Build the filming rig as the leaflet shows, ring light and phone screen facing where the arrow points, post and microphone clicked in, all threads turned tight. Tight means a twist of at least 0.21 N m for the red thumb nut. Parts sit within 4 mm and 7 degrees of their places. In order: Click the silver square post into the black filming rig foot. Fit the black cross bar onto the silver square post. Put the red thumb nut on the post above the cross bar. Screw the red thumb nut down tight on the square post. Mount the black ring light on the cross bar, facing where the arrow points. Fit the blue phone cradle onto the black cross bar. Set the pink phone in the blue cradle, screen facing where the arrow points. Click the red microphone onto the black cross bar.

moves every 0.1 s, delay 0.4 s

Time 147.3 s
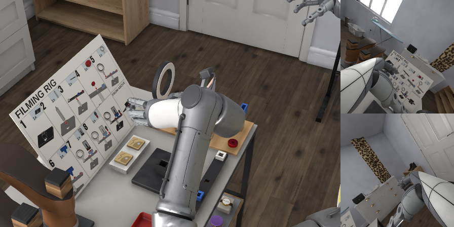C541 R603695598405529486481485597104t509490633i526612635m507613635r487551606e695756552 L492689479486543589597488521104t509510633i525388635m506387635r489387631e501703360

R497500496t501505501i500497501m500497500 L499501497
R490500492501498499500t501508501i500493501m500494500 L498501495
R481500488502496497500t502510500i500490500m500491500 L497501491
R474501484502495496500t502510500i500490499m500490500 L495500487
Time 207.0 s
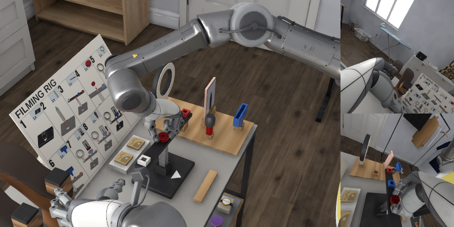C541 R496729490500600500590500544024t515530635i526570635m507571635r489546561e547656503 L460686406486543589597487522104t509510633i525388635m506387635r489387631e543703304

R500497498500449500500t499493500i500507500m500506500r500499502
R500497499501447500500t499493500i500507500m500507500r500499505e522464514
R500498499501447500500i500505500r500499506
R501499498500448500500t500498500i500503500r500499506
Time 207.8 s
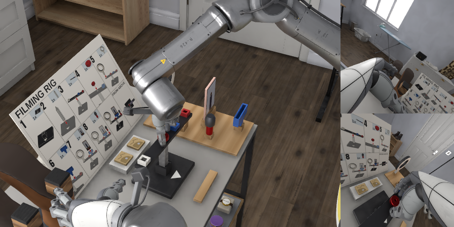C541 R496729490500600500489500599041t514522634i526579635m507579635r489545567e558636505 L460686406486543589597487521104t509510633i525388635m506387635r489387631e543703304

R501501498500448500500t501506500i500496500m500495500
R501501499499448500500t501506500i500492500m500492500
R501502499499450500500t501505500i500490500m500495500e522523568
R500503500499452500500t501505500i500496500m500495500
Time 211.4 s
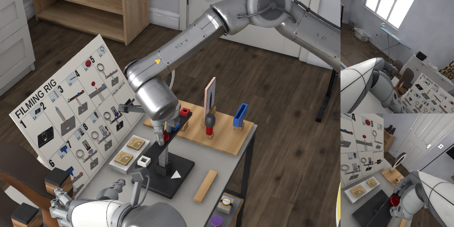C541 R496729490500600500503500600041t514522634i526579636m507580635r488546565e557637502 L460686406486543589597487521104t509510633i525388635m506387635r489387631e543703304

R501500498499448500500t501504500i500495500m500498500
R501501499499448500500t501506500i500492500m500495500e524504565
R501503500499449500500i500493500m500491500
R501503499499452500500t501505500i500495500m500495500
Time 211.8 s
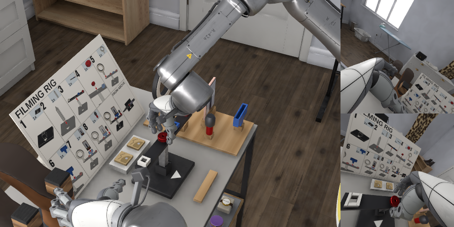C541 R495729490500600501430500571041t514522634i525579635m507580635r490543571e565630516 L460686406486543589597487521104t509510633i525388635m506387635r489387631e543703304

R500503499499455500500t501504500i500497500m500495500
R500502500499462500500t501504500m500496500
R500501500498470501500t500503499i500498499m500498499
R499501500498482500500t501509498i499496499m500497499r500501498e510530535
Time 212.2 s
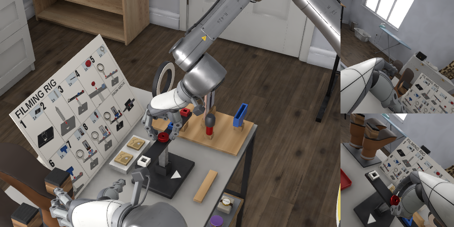C541 R496729490501600501400501502028t515528634i526571635m507572635r490543571e572635539 L461686406486543589597487521104t509510633i525388635m506387635r489387631e543703304

R499501500498493500500t501514496i499493498m500495498r500500497
Rt501513496r500500497
Rt501514496i499493498m500495498r500500497
Rt501514496r500500497
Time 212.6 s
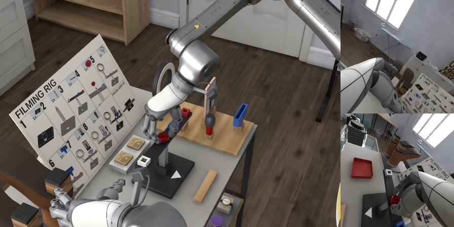C541 R496730490500600501409501458024t515530634i526569635m507570635r490543570e574648554 L460686406486543589597487522104t509510633i525388635m506387635r489387631e543703304

R500500498500508500500t501514496r500500497
R500500498500518500500t501514496r500500497
R501501497501529499500t501514497r500501497
R500500498501539499500t501514497r500501497
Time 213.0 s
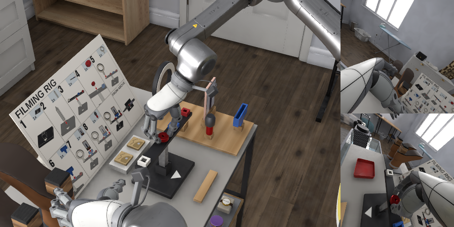C541 R496730490500600500410500457022t515531634i526569635m507568634r490544566e574649555 L460686406486543589597487521104t509510633i525388635m506387635r489387631e543703304

R500500498501545500500t501514497e497466454
R500500498501550500500t501513497r499501498
R500500498501553500500t501512497m500496499
R500500498501554501500t500511497i499494499r499502499e487494456
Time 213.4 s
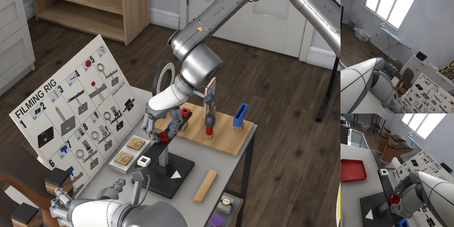C541 R496730490501600499400501496022t515531634i526569635m507568634r490544563e573636541 L460686406486543589597487522104t509510633i525388635m506387635r489387631e543703304

R500500499502553500500t500510497m500497499
R500501498502553500500t500510497
R499501499501553500500t500509498i499495499e482516474
R499501499501553500500t500508498m500497499
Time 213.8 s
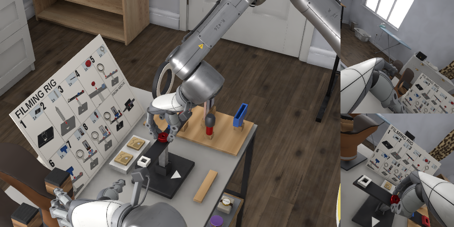C541 R496730490500600498426501567022t515531634i526569635m507569635r489546561e566629517 L460686406486543589597487521104t509510633i525388635m506387635r489387631e543703304

R500501498501554499500t500509498e478531499
R500501499500554499500t500509498
R500501499500553500500t500508498
R500501499501553500500t500507498m500498499
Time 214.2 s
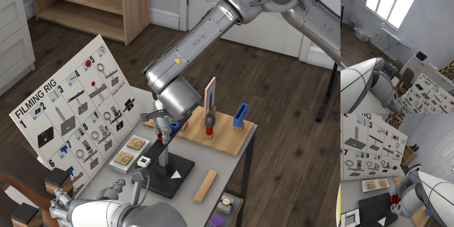C541 R496730490499600499497501600022t515530634i526569636m507569635r489547560e558636502 L461686406486543589597487522104t509510633i525388635m506387635r489387631e543703304

R500501499500548499500t500504499i500497499m500499500
R500501499500538499500t500501500i500499500m500499500
R500501499500521500500t500499500i500501500m500501500
R500501499500499500500e503495508
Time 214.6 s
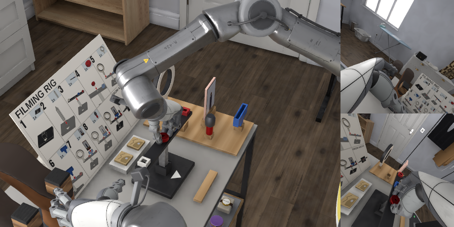C541 R496730490499600500570500571023t515531634i526569636m507569635r489547560e549651501 L460686406486543589597487522104t509510633i525388635m506387635r489387631e543703304

R500500498500477500500t500499500i500502500m500501500
R500499498500460500500m500502500
R500498499500451500500t499496500i500505500m500505500
R500498499500448500500t499493500i499509500m500509500r500498505e520465511
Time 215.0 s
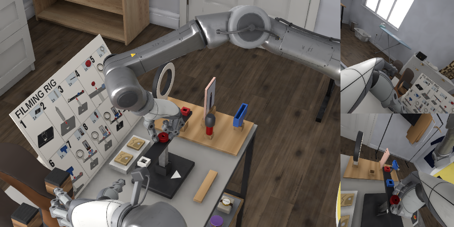C541 R496730490500600500588500547025t515529634i526570636m507570635r489547560e547656503 L460686406486543589597487522104t509510633i525388635m506387635r489387631e543703304

R500498499500447501500i500508499r500499506
R501498498501447501500i500504499m500504500r500499506
R500498498501447501500t500499500r501499505
R500499498500448500500r501498504e525477539
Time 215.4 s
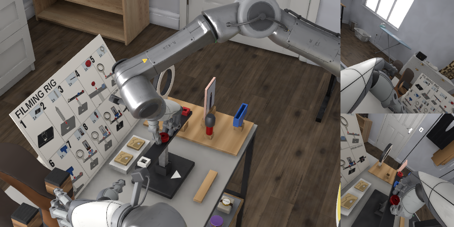C541 R496729490500600499538501592034t514525634i526576636m507575635r489546561e552644501 L460686406486543589597487521104t509510633i525388635m506387635r489387631e543703304

R500500499500448500500r500499504
R501500499500448500500
R501500498499447500500t501504500i500498500m500497500r500500501e526497560
R500502499499448501500t501507500i500494500m500494500
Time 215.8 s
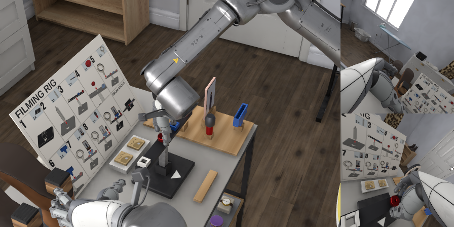C541 R496729490501600500460500592042t514522634i526580635m507580635r489544569e561633510 L460686406486543589597487521104t509510633i525388635m506387635r489387631e543703304

R501502499499449501500t501505500i500491500m500491500
R501502500499452500500t501505500i500494500m500495500
R500503500499456500500t501504500i500496500m500495500
R499502500498463500500t501504500i500497500m500501500
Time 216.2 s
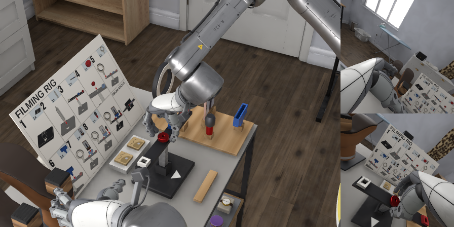C541 R496729490501600501406501535036t514525634i526577635m507577635r489544571e569632529 L461686406486543589597487521104t509510633i525388635m506387635r489387631e543703304

R499501500498474501500t500502499i499500500m500499500
R499500500498496501500t500507498i499498500m500497499r500500498e510509518
R500501499499516500500t501513497i499496499m499494498r500500497
R501500496500531499500t501513497m499495498r500500497
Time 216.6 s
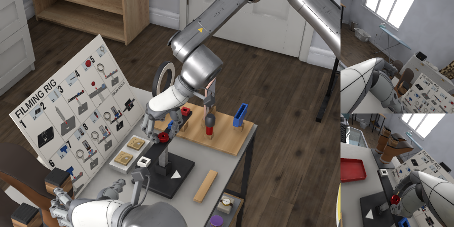C541 R496730490501600501405501469025t515530634i526570635m507571635r489544571e573645551 L460686406486543589597487522104t509510633i525388635m506387635r489387631e543703304

R500500497500541500500t501514496i500493498m500494498r500500497
R500500498500547500500t501514496r500500497e496471458
R499500498500551500500t501514496r500500497
R499500497501553500500t501513496i499493498r500500497
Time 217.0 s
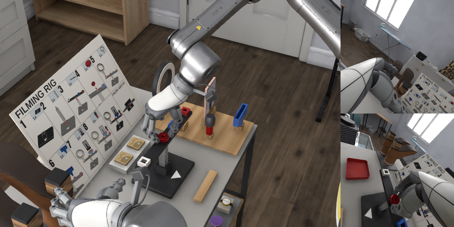C541 R496730490501600500401501485023t515531634i525570635m506569634r489544568e573639545 L461686406486543589597488521104t509510633i525388635m506387635r489387631e543703304

R499500498501554500500t501514496r500501497e485497458
R499500498501554500500t501514496r500501497
R499500498502553500500t501514497
R499500498501553500500t501514496r500501498
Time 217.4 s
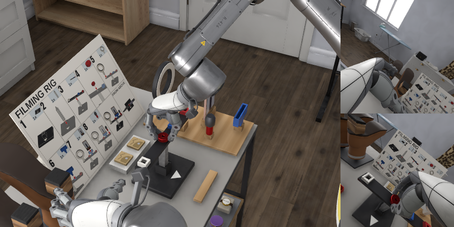C541 R496730490501600499417501556022t515531634i526569635m507569635r489544565e567631523 L461686406486543589597487521104t509510633i525388635m506387635r489387631e543703304

R499500498501554500500t501514496
R499500499500553500500t501514496r500501499e483524491
R499500499500553500500t501514497r500501499
R499500499500554500500t501513497
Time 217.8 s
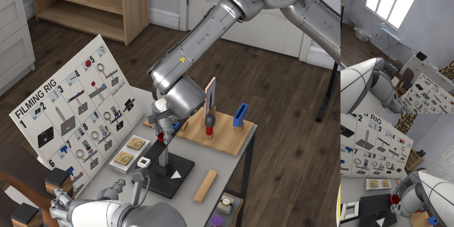C541 R496730490500600499483501599022t515531634i526569635m507569635r489545562e558635506 L460686406486543589597487522104t509510633i525388635m506387635r489387631e543703304

R499500499500553499500t501512497i499495499m499496499
R499501500500546499500t500505498i499497499m500498499
R500501500500535500500t500499500i500499500m500500499e494514517
R500500499500514500500i500500499m501500500
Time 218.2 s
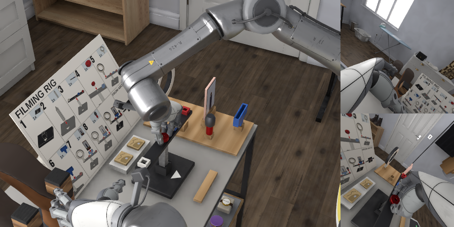C541 R496730490499600500559501581022t515531634i526569635m507569635r489546560e550648500 L460686406486543589597487522104t509510633i525388635m506387635r489387631e543703304

R500500499500492500500i500501500m500501500
R500500499500472500500t500500499i500502500m500501500
R500499499500457500500t500499500i500502501m500502500
R500498498500449500500t499495500i500506500m500507500r500499502
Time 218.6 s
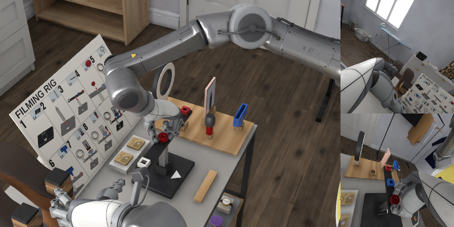C541 R496730490500600500590500544025t515529634i526570635m507570635r489546560e547655502 L460686406486543589597488522104t509510633i525388635m506387635r489387631e543703304

R500497498500447500500t499493500i500507500m500509500r500499506e521464512
R500498499501447500500i500506500r500499506
R501499498501448500500r500499506
R501499498500448500500r500499505
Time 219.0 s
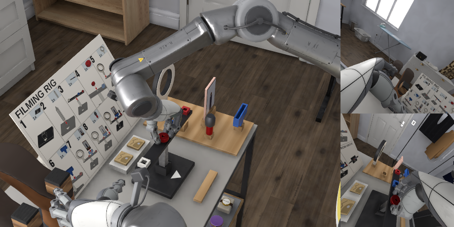C541 R496730490500600499551501586029t515527634i526573635m507573635r489546560e551646501 L460686406486543589597487521104t509510633i525388635m506387635r489387631e543703304

R500499499500448501500i500501500r500499504e526477541
R500500499500448501500r500499503
R501500498499448500500i500499500
R501501498499447500500t501504500i500495500m500497500e525500562
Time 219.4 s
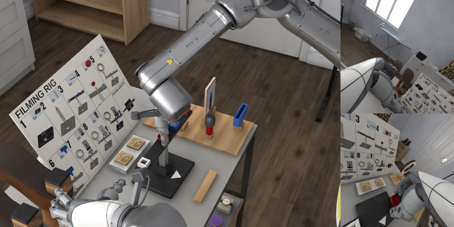C541 R496729490501600500473500596041t514522634i526579635m507580635r489544568e559634507 L460686406486543589597487521104t509510633i525388635m506387635r489387631e543703304

R501502499499448500500t501507500i500492500m500493500
R501503499499450500500t502510501i500495500m500490501
R501503499499454500500t500503500i500495500m500496500
R500502500499459500500t500503500i500496500m500496500
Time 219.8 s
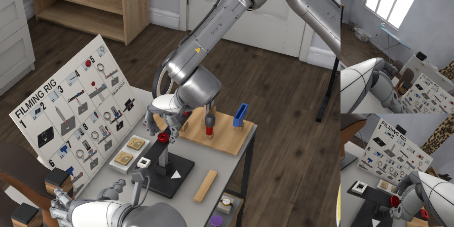C541 R495729490501600500412500547040t514522634i526578635m507579635r489543571e568630525 L460686406486543589597487521104t509510633i525388635m506387635r489387631e543703304

R499501500498466500500i500499500m500498500e513540553
R500501500498475501500t500507499i499498499m500496499r500500499
R500501500498488501500t501512497i499496499m499494498r500500497
Rt501515496i499495498m499494497
